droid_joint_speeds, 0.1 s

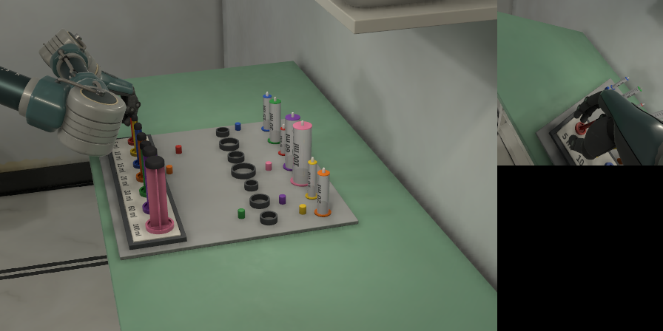R joints 70 16 -94 126 31 -83 74, 358 143 67, 3 2 -100, 80 60 4, 29, tips 15 25 124, 24 69 125, 7 69 125, -10 40 65, -21 39 59. Torso joints 679. Camera 590 -1510 805, 3 89 -46, 100 -4 -2

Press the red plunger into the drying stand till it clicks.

[-0.01, 0.00, -0.01, -0.01, -0.01, 0.01, 0.00, 0.69, 0.000, 0.000, 0.000, 0.000, 0.000, 0.000, 0.000, 0.000, 0.000, 0.000, 0.000, 0.000, 0.000, 0.000, 0.000, -0.003]
